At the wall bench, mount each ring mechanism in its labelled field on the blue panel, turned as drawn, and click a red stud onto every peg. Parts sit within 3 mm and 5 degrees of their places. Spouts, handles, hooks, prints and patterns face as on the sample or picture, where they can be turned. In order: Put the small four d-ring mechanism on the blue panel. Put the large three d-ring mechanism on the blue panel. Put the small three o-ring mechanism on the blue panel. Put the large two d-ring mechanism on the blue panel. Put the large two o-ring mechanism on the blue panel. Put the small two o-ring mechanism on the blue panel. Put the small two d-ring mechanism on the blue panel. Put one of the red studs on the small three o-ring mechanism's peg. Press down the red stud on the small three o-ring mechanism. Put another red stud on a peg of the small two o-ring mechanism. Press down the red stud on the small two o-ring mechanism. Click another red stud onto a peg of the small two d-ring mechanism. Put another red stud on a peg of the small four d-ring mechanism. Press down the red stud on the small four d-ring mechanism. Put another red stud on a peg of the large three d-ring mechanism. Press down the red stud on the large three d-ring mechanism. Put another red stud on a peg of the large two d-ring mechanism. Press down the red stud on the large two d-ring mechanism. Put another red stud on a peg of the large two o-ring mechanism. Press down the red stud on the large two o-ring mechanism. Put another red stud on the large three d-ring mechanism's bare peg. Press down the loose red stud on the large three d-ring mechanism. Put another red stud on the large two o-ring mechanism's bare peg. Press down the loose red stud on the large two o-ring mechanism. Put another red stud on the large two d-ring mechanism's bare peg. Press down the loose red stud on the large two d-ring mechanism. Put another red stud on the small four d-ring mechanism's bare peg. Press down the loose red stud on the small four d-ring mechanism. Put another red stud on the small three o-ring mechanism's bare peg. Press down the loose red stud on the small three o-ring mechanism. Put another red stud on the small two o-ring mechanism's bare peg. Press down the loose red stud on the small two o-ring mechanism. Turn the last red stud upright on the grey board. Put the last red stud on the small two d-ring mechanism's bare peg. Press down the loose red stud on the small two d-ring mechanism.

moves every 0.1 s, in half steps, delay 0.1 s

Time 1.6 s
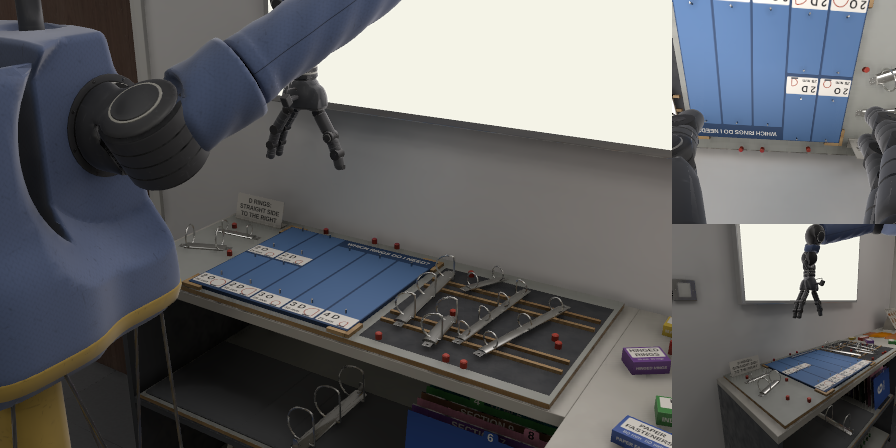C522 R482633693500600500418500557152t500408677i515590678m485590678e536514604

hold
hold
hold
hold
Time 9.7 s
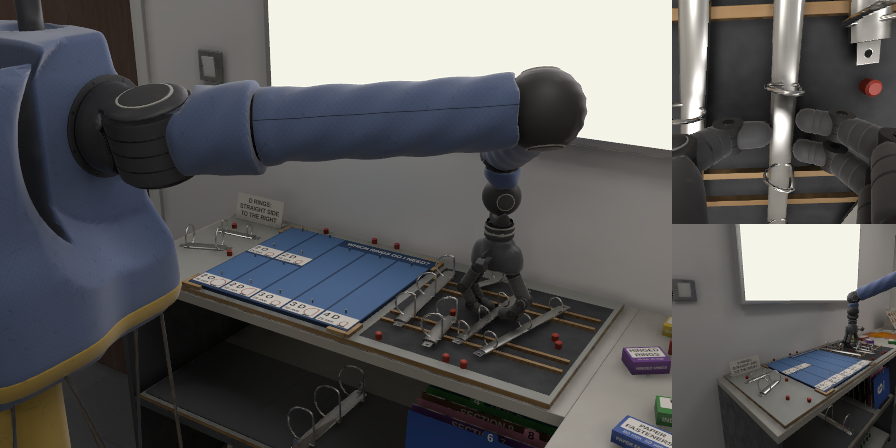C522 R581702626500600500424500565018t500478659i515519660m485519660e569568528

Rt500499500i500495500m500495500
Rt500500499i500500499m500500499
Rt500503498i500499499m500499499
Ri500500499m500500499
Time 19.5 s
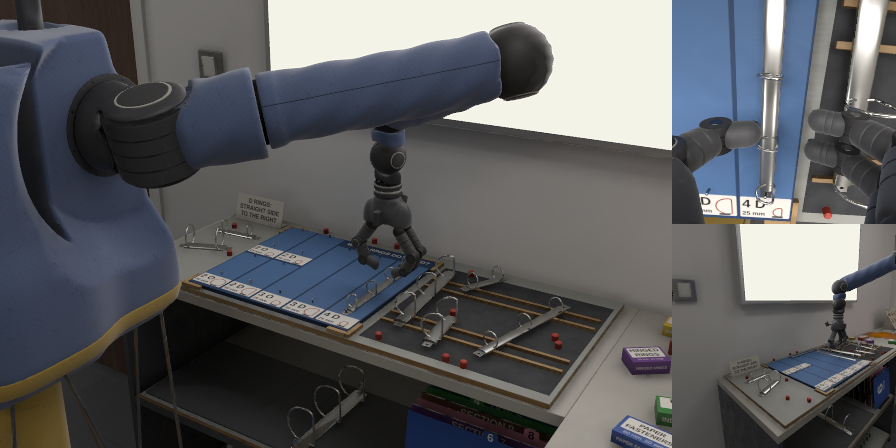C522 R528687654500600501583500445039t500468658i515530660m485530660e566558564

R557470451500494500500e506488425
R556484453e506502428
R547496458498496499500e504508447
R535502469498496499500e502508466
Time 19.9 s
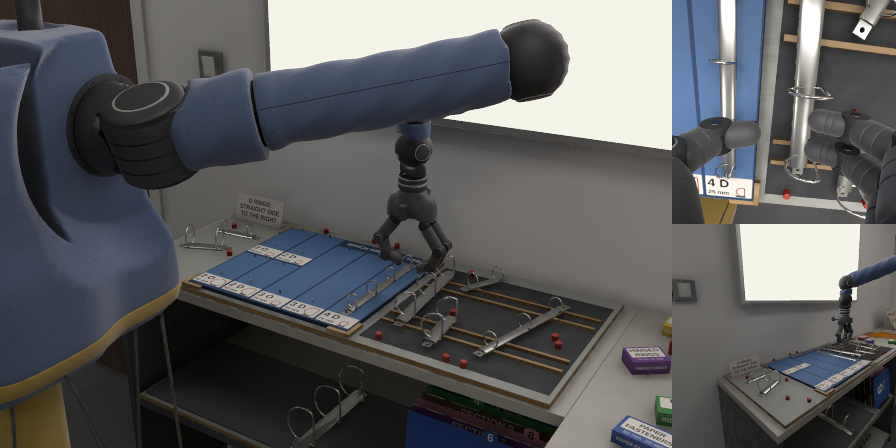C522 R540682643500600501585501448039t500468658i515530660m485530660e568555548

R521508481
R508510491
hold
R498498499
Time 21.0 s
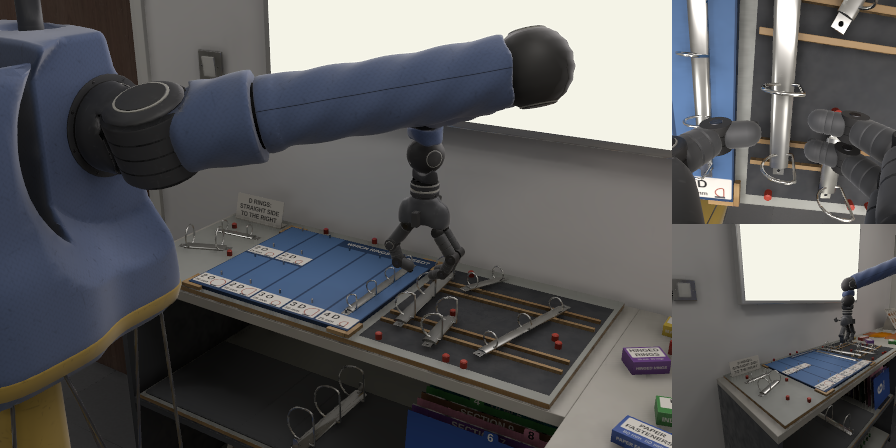C522 R544684640500600501586500449039t500468658i515530660m485530660e568556543

R497496500
hold
R497498500
R497512500
R498530499
R498544499
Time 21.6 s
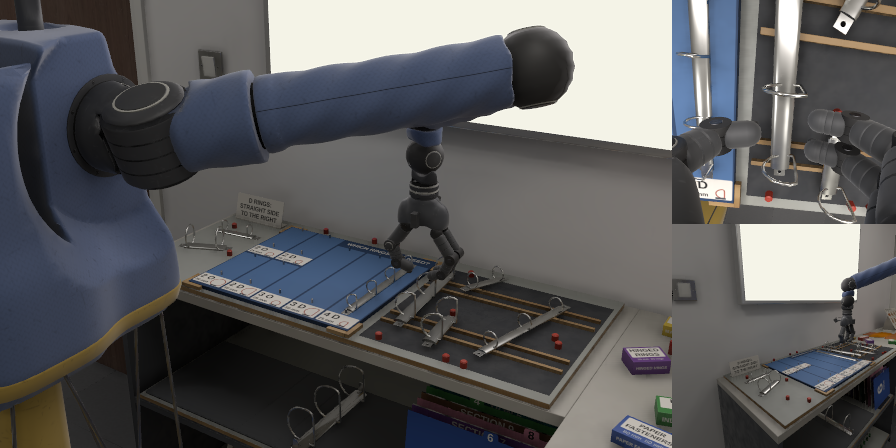C522 R544685640500600500586500449039t500468658i515530660m485530660e568557543

R497552500
R497550500e505540507
R497544500e506548499
R497532497e504542495
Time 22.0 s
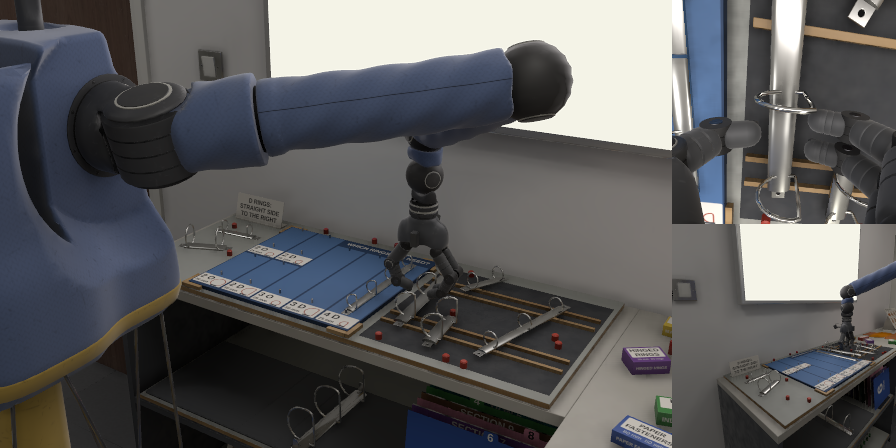C522 R544696640500600500586500449039t500468658i515530660m485530660e569563546

R497520497e501522498
R497508500
hold
hold
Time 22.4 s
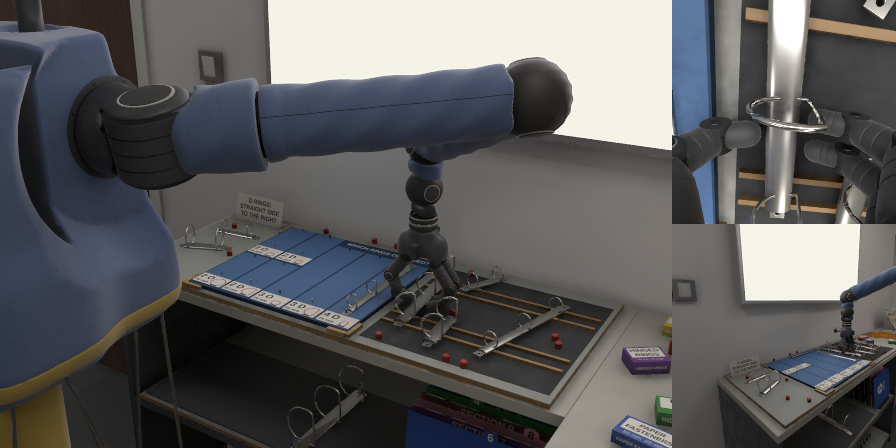C522 R544702640500600500586500449039t500468658i515530660m485530660e569568546

hold
Rt500505500i500495500m500495500
hold
Rt500505500i500495500m500495500
Ri500495499m500495499
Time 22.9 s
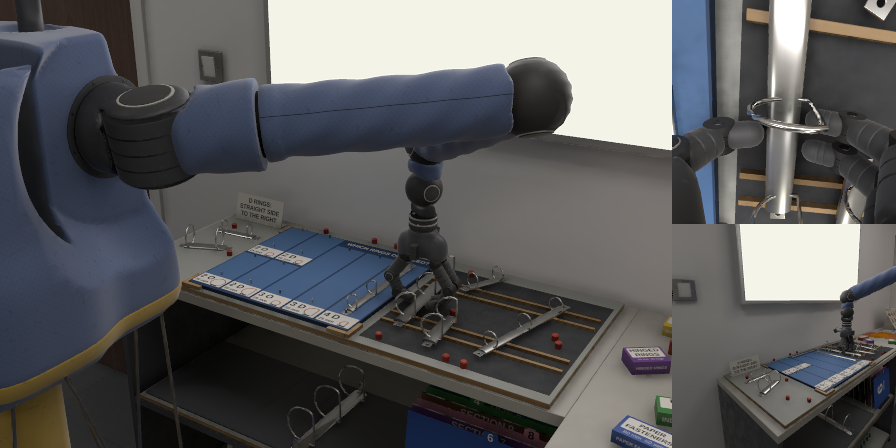C522 R544702640500600501586500449033t500472658i515527660m485527660e569568546

Rt500502500i500495500m500495500
Rt500502500i500495500m500495500
Rt500503500i500495500m500495500
Rt500504500i500495500m500495500
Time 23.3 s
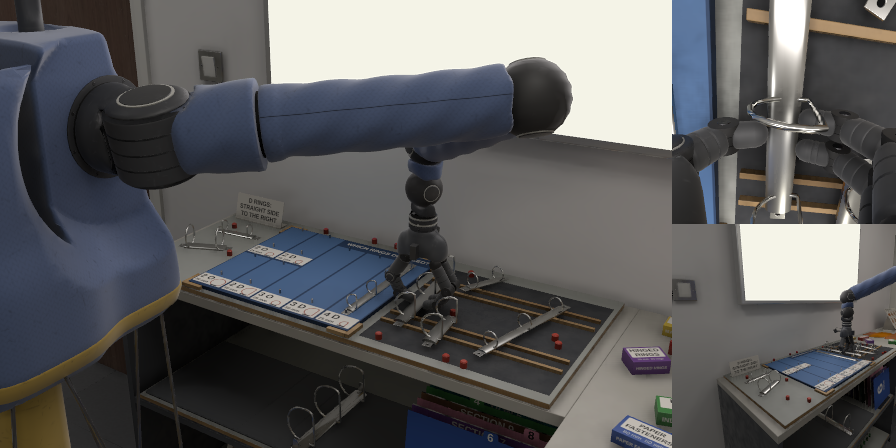C522 R544702640500600501586500449024t500475659i515521660m485521660e569568546

Rt500500499i500499499m500499499
Rt500502498i500499498m500499498
R498496499
R498494499t500504498i500497499m500497499
R497490500t500503499
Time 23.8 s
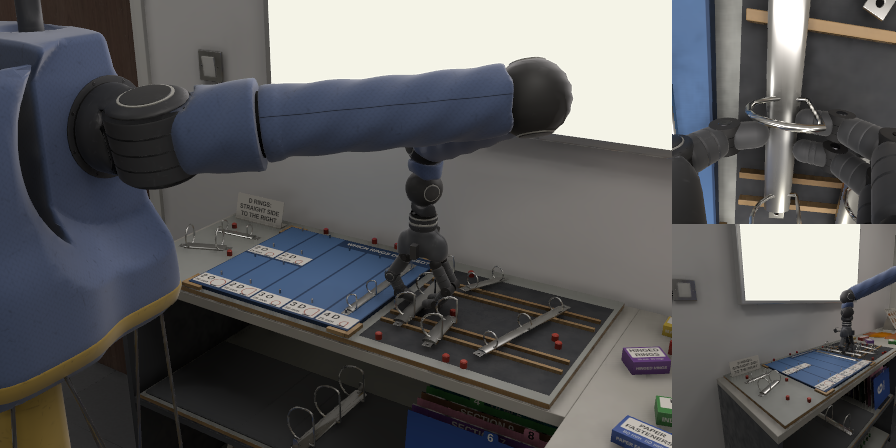C522 R544702640500600500586500449021t500476658i515519659m485519659e569568546

R497486500
R496478502
R492466504t500503499
R474454513
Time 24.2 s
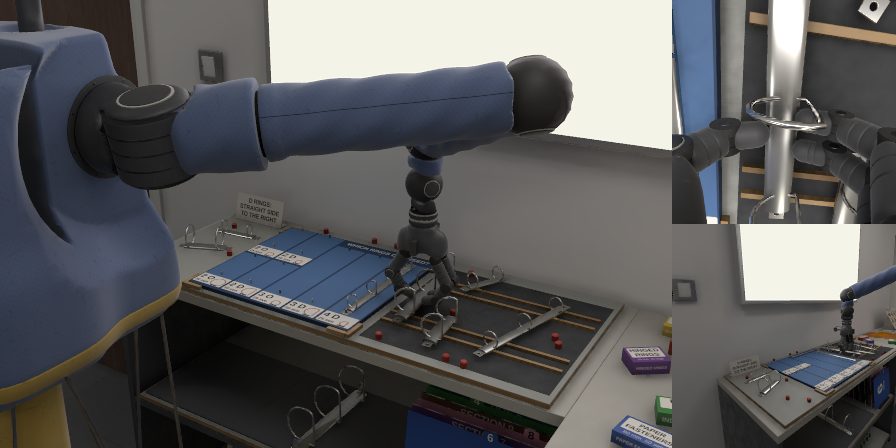C522 R544699640500600501586500449020t500476658i515519660m485519660e569567545

R451446525500502500500
R429450538500504500500
R413462548500504500500e492482571
R406472553500504500500e488482585
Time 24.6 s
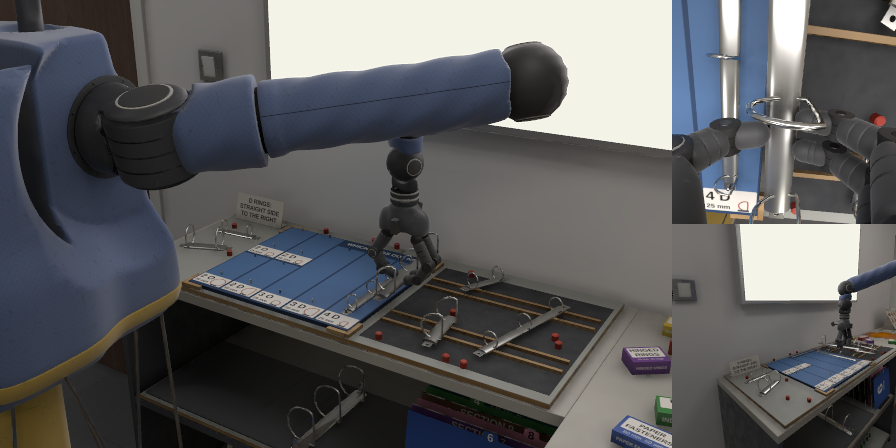C522 R532689646501600501585500447020t500476658i515519660m485519660e568563551

R403480553500504500500e484486590
R405490551500504500500
R409502550499504502500
R423520541499504502500
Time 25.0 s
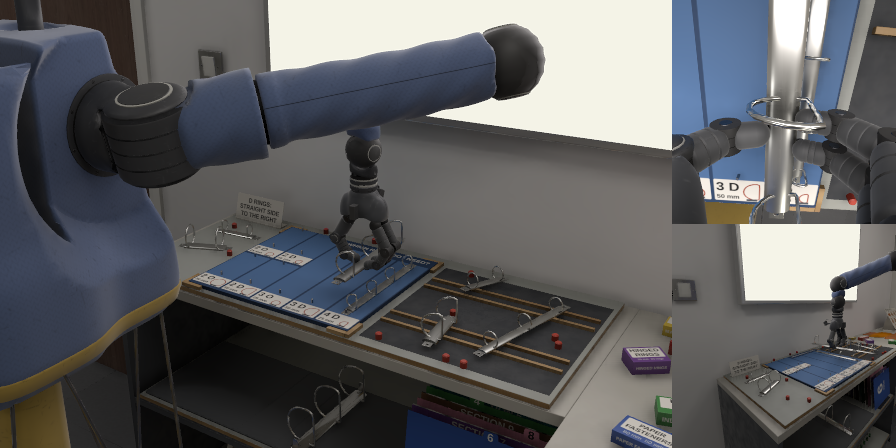C522 R512686658501600500583499445020t500476658i515519660m485519660e565560571

R443540529502504501500
R467544515e493530531
R485538503
R494520501
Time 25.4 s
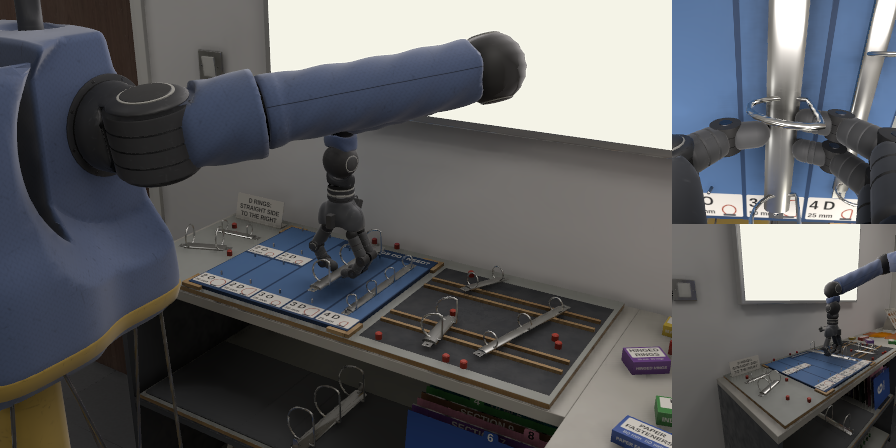C522 R502695664500600500582500443020t500476658i515519660m485519660e562565585

R497508500
hold
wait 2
R498498499
R498502499501500498500
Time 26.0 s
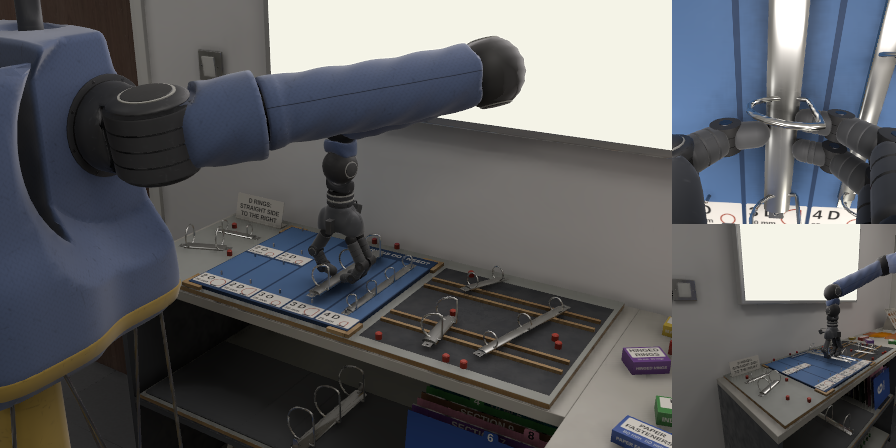C522 R501697664500600501582500443020t500476658i515519660m485519660e562567586

R497504500504500498500
R497506500
R498508499
R497508500
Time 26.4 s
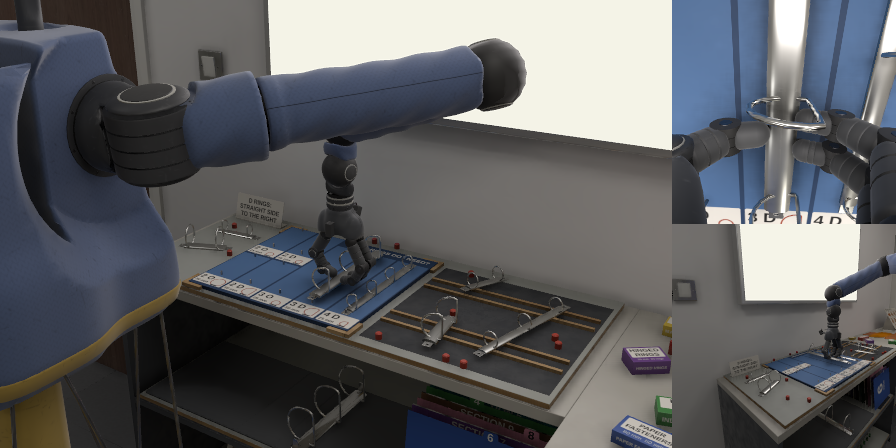C522 R502698664501600502582501443020t500476658i515519660m485519660e562568586

R497508500
R496508499
R497506497
R498502499
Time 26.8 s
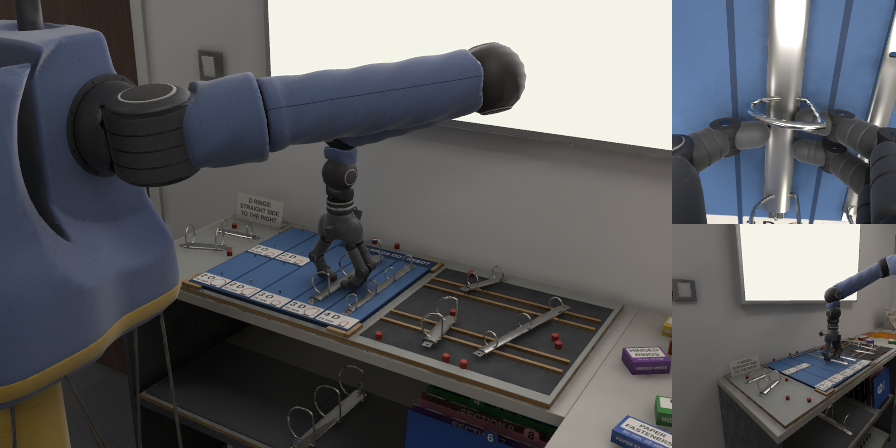C522 R501701664501600502582501443020t500476658i515519660m485519660e562569586

R497496500
hold
hold
hold
hold
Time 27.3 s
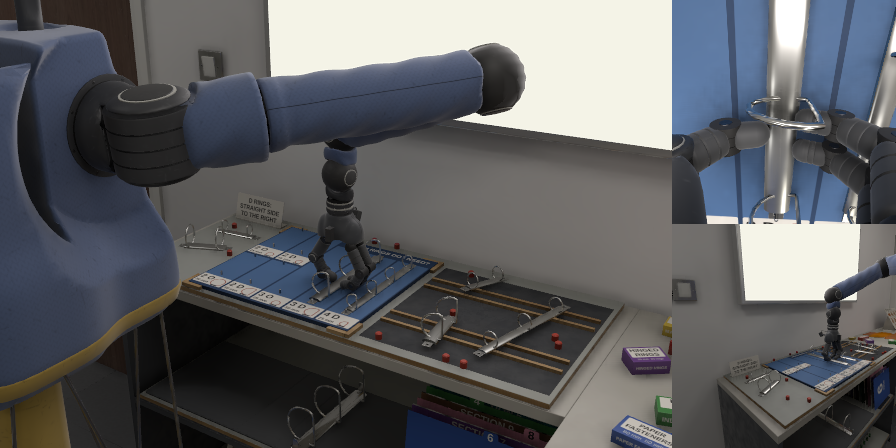C522 R501701664501600502582501443020t500476658i515519660m485519660e562570586

hold
R498498499t500502499m500499500
Rt500501500i500499500
Rt500499500i500501500m500501500
Rt500497500i500503500m500503500
Rt500496500i500505500m500505500
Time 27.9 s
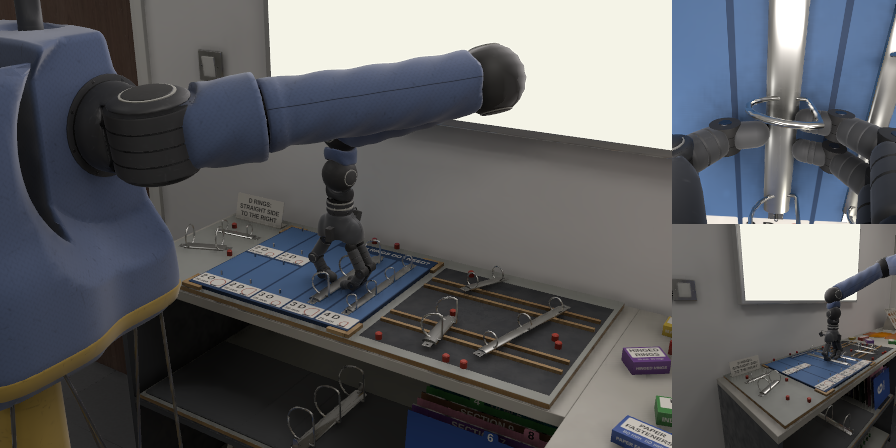C522 R502701664501600502582501443021t500475659i515519660m485519659e562570586

Rt500495500i500505500m500505500
Rm500504500
hold
hold
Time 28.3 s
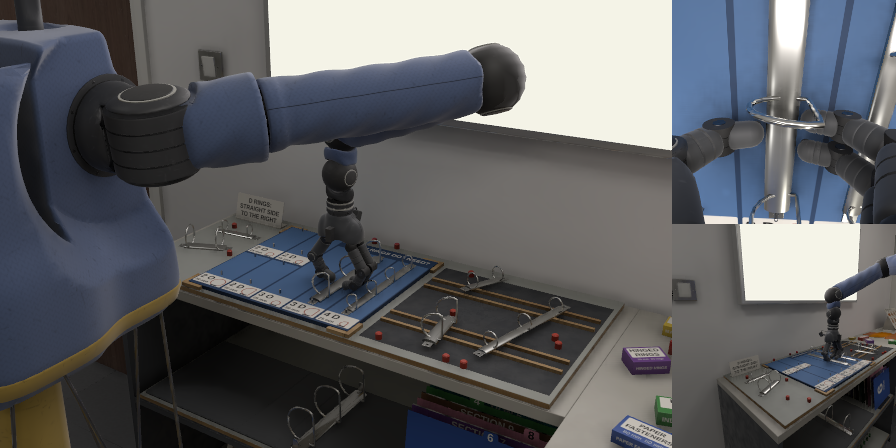C522 R502701664501600502582501443031t500470658i515524660m485524659e562570586

hold
R498492499t500501500
R498474499
R505454494t500502500i500502500m500501500
R520436485498502499500m500501501
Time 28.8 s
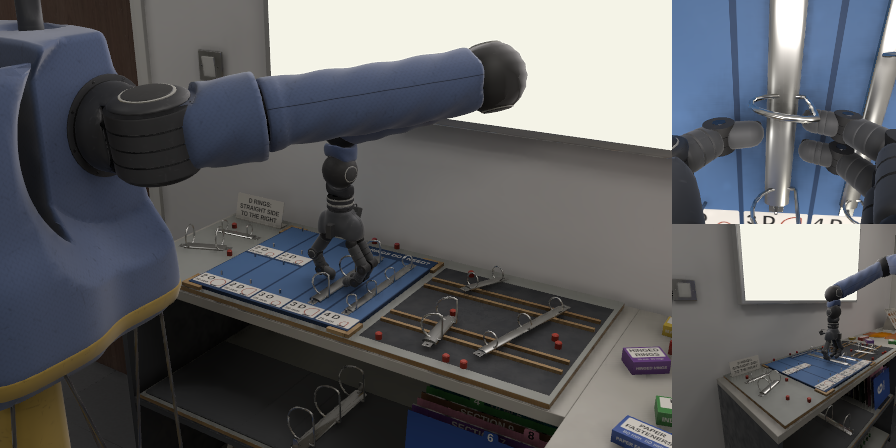C522 R502698664501600502582501443031t500471658i515524660m485525659e562568585

R538432472497506500500
R558444457499508502500t500501500e518472417
R575462445500508500500e519482403
R582480440500506500500e519496397
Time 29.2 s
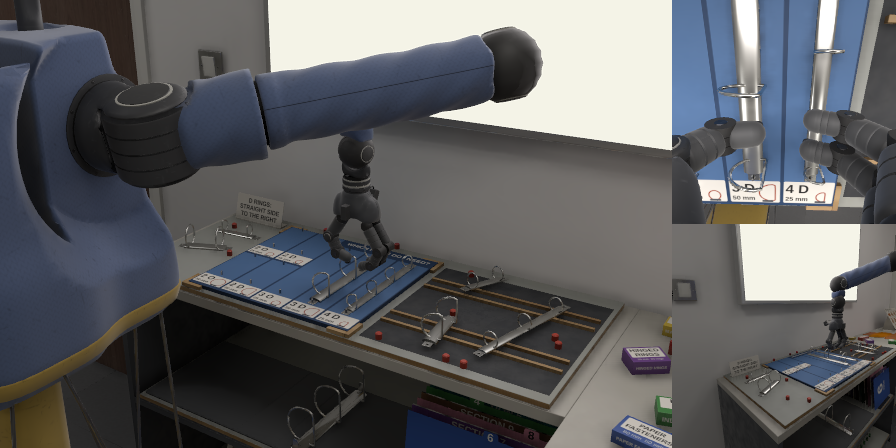C522 R512685656501600502580501439031t500472658i515526660m485526660e565561573

R583492438498506499500e516508400
R585494440498508499500e511506404
R585494440498508499500
R583494438498508499500
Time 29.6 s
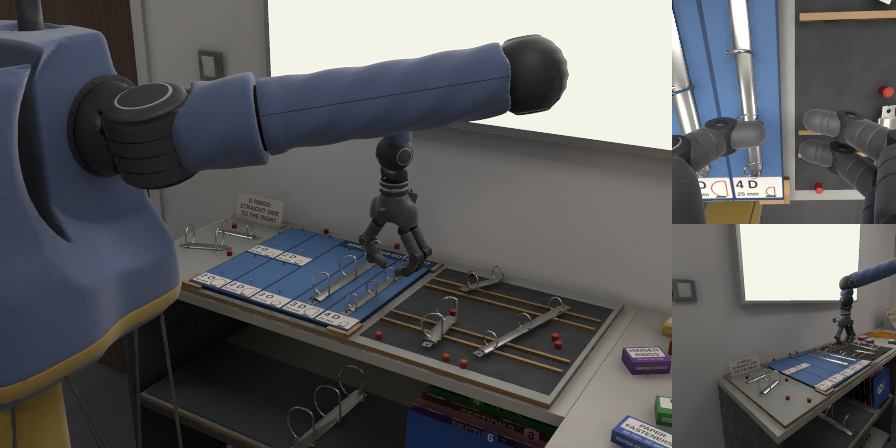C522 R531684643500600502576501435031t500472658i515526660m485526660e568561550

R583494438498508499500
R582496440498508499500e498510419
R585496440498508499500e496506419
R585494440498506499500
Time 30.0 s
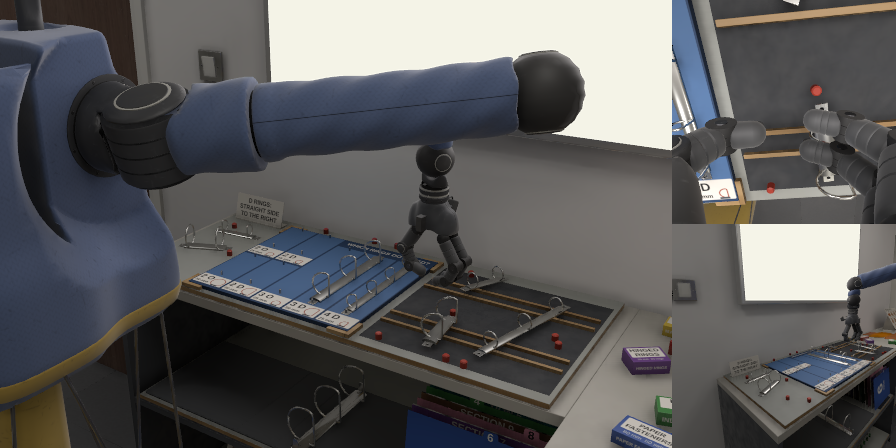C522 R551683630500600501572501431031t500472658i515526660m485526660e569563530

R585494440498506499500
R585494440498508499500
R583496438498508499500e490512436
R580500442498508499500e490510448
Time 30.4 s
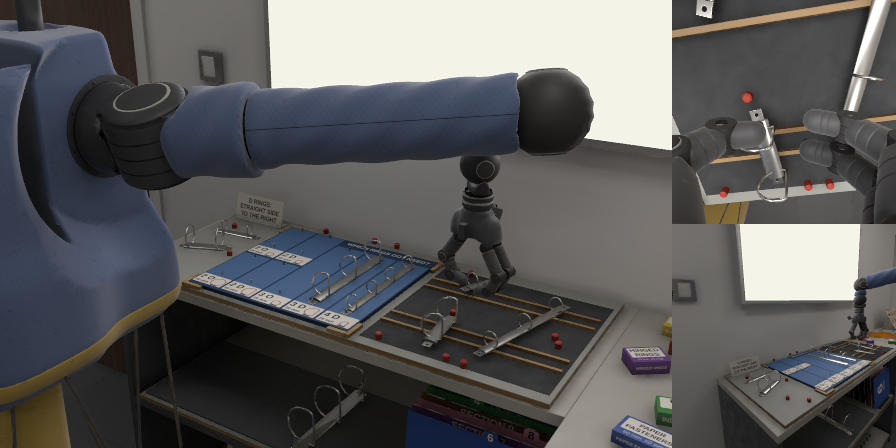C522 R570683616500600501568501427031t500472658i515526660m485526660e567566514

R574508447500508497500e491512457
R561518457500506497500
R542524470
R521526484498502499500
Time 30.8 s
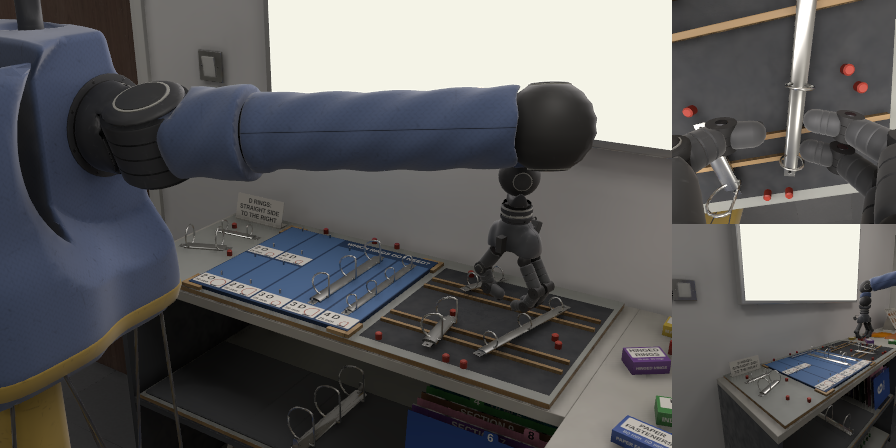C522 R585686605500600501565500424031t500472658i515526660m485526660e565568504

R506520492
R500510497
R497500500501500498500
hold
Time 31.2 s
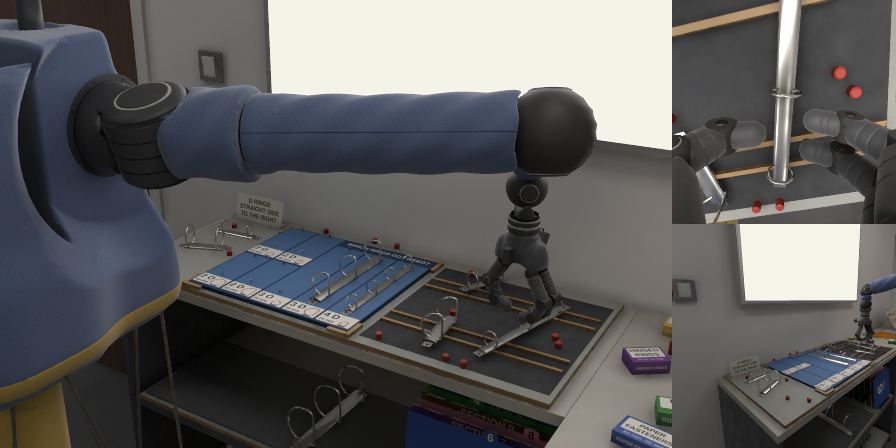C522 R587690604500600500564500424031t500472658i515526660m485526660e565570504

hold
R497512497
R497530497
R498540496
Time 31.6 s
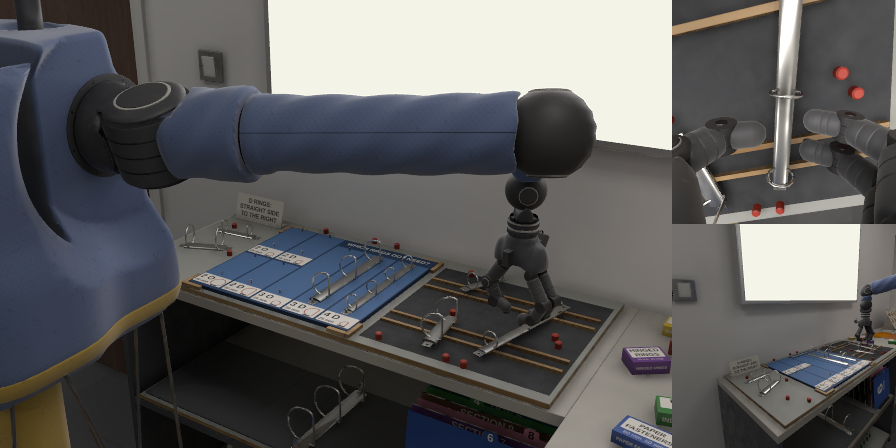C522 R587692604500600500564500424031t500472658i515526660m485526660e565570503

R497542495
R495532496
R496522499
R497508500
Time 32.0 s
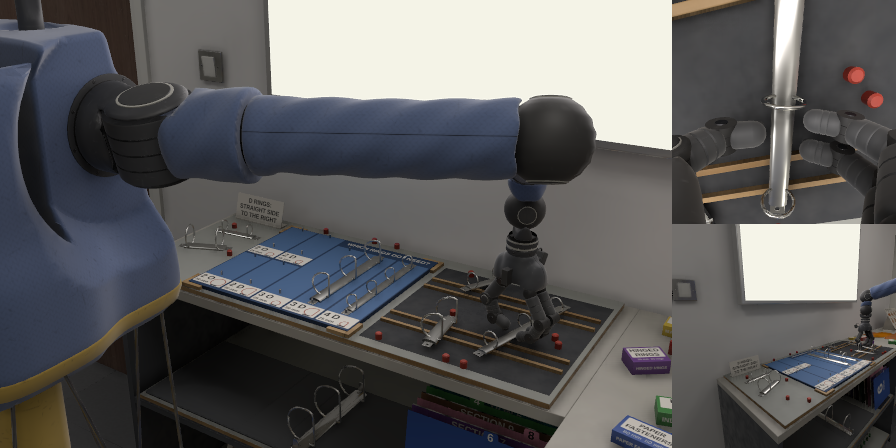C522 R587701603500600500564500424031t500472658i515526660m485526660e565573505

hold
hold
hold
Rt500504500i500496500m500496500
Rt500505500i500495500m500495500
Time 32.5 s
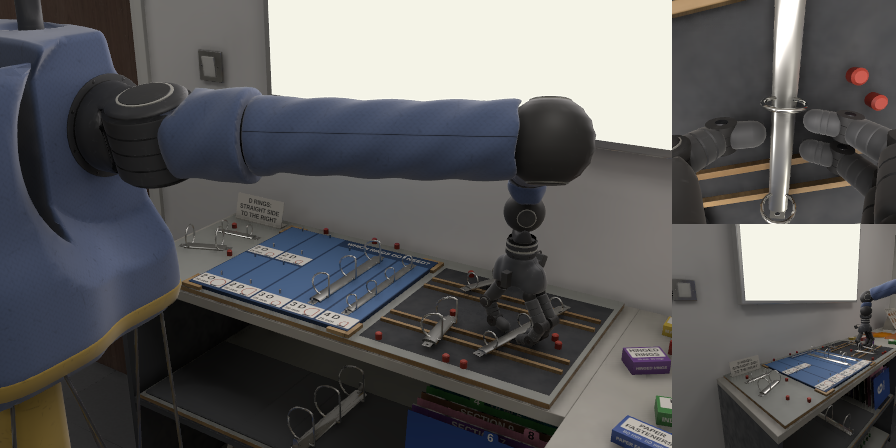C522 R587702603500600500564500424031t500472658i515526660m485526660e565574505

Ri500495500m500495500
Rt500503500i500495500m500495500
Rt500502500i500495500m500495500
Rt500503500i500495500m500495500
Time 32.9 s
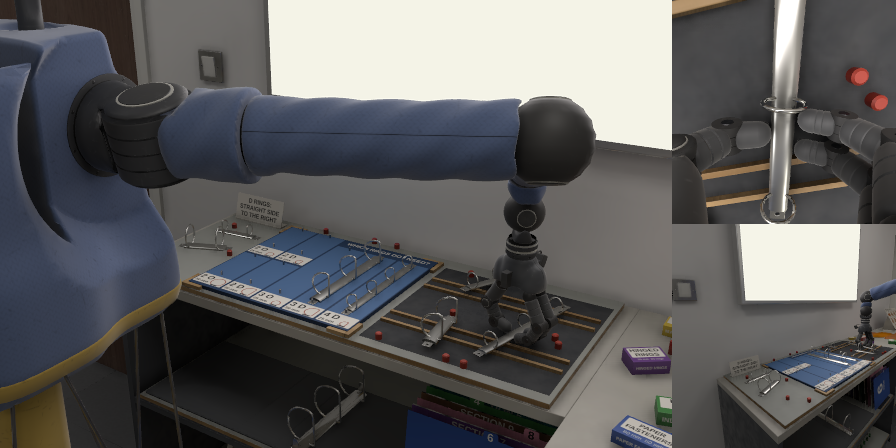C522 R587702603500600500564500424020t500477658i515520660m485520660e565574505

Rt500503500i500495500m500495500
Rt500504500i500495500m500495500
Rt500500499i500500499m500499500
Rt500502498i500499498m500498498
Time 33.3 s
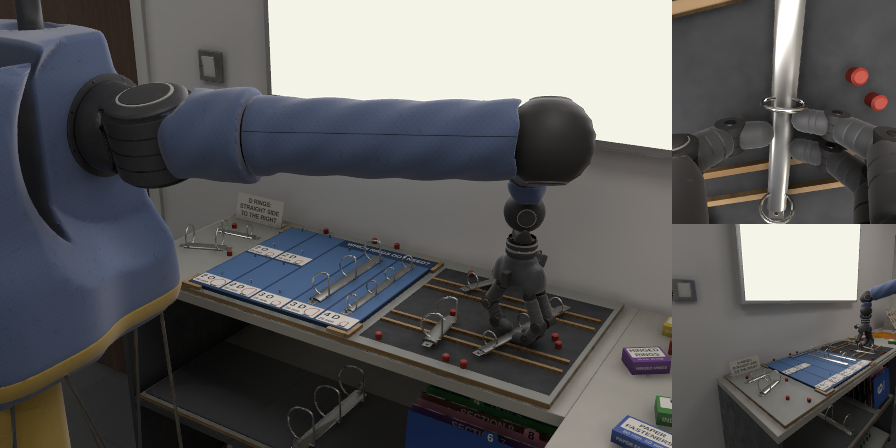C522 R587702603500600500564500424014t500479659i515516660m485516661e565574505

hold
R498496499t500504499i500498500m500497498
R497492500t500503499
R497488500
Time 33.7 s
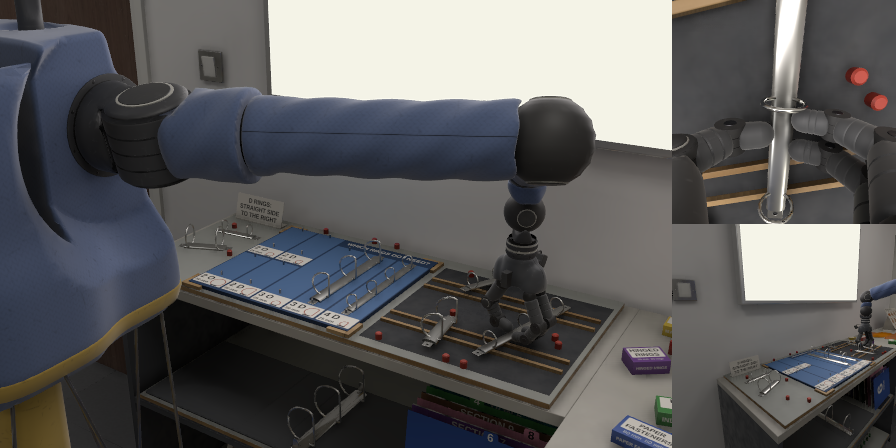C522 R587702603500600500564500424013t500480658i515516659m485515660e565574505

R497482500t500503499i500497499e500490500
R496472499
R493456502
R487438507500498500500
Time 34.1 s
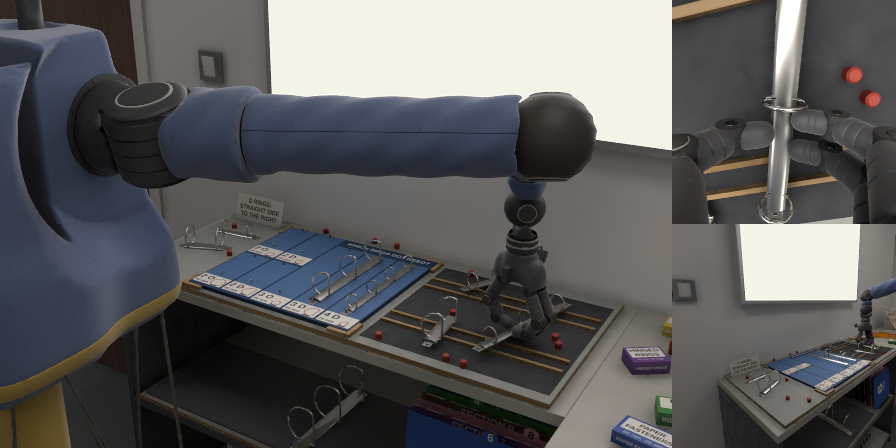C522 R587699603501600501564500424012t500480659i515515660m485515660e565572504

R476422517500496500500
R456424529500494500500
R439436543500494500500e505474532
R423458554499496502500
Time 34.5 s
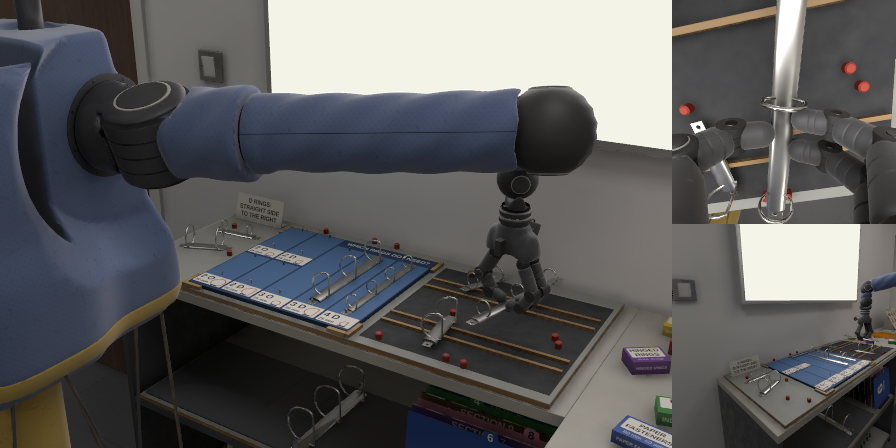C522 R582684607501600501567500425012t500480659i515515660m485515660e564569503

R414476562499496502500
R411490562499494502500
R411496559500494500500e510486567
R411494559500494500500e509482569
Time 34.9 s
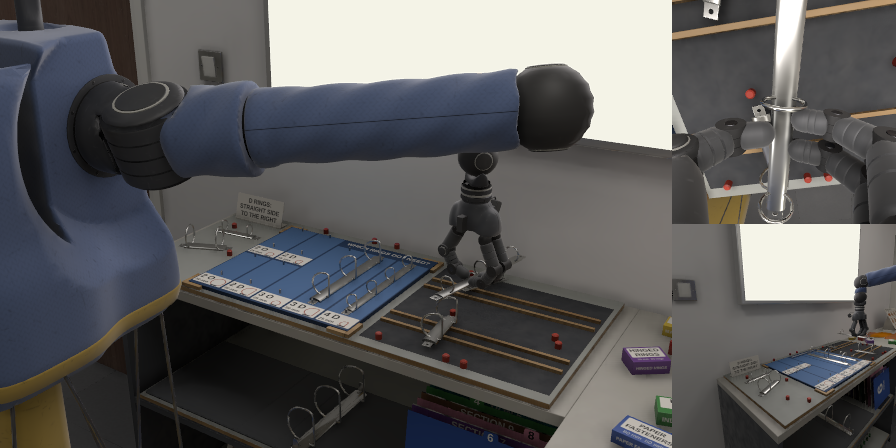C522 R565679619501600500569500428012t500480659i515515660m485515660e567564515

R410492561502494501500e507490575
R409494562502494501500e504492581
R411496562502494501500e503490579
R410496561499494502500e502494584
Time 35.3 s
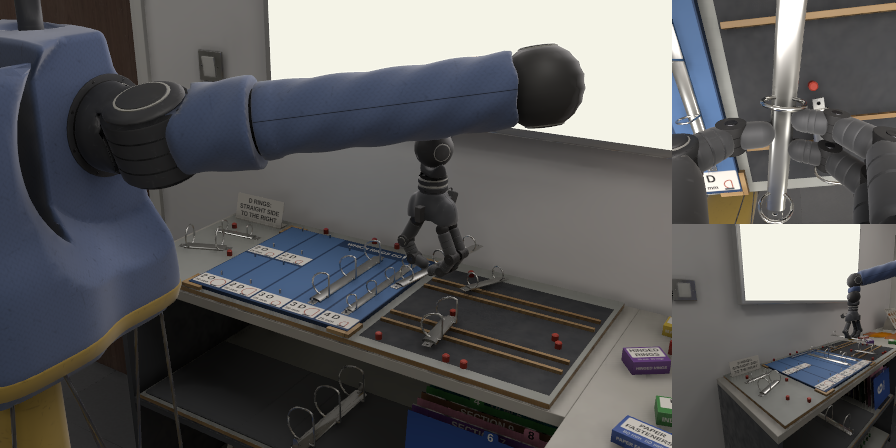C522 R545678633501600500572500431012t500480659i515515660m485515660e568560533

R411494559499494502500e497494590
R411494562502496501500e492492589
R411494562502496501500e490492589
R410496561502494501500e487496590
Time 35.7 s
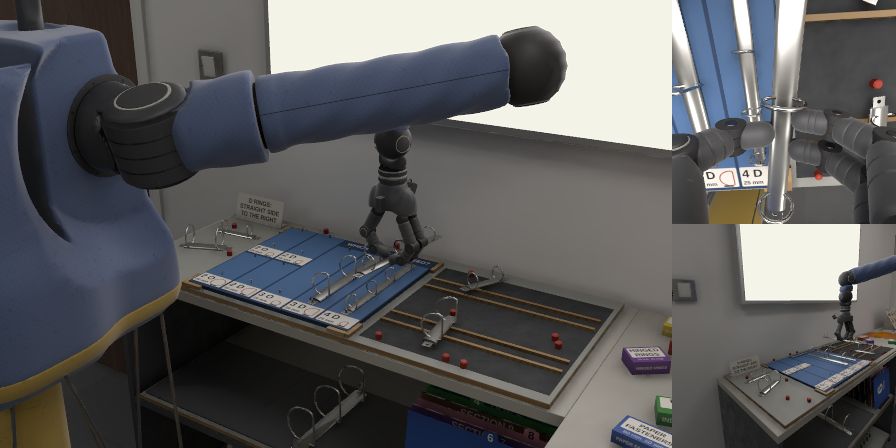C522 R526678646501600500575499434012t500480659i515515660m485515660e567557554

R410494561502494501500e483496591
R411494559500494500500e480496592
R411496559500494500500e475500595
R411504559502494501500e472506593
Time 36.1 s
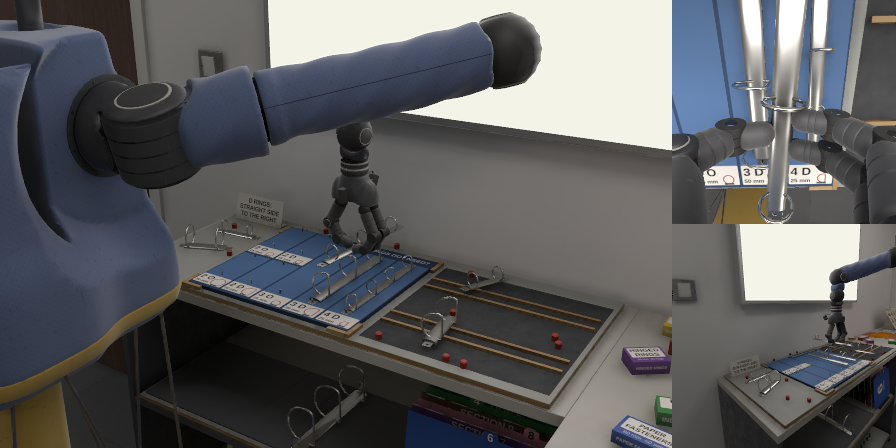C522 R507677660501600500578500437012t500480659i515515660m485515660e563555576

R415514557502494501500e468510590
R427534549
R442552540500496500500
R461562525502496501500i500497498m500498500
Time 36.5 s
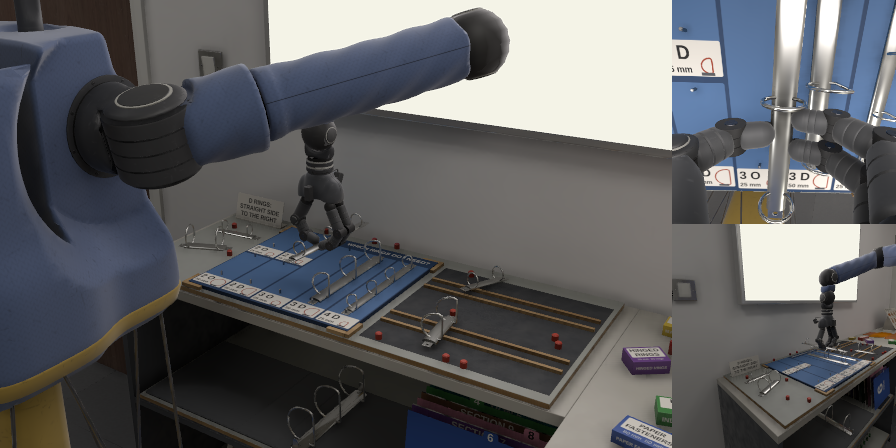C522 R489682673500600500580500440012t500480659i515515660m485515660e556557598

R479562514503496500500
R490548502
R496530499
R497512500
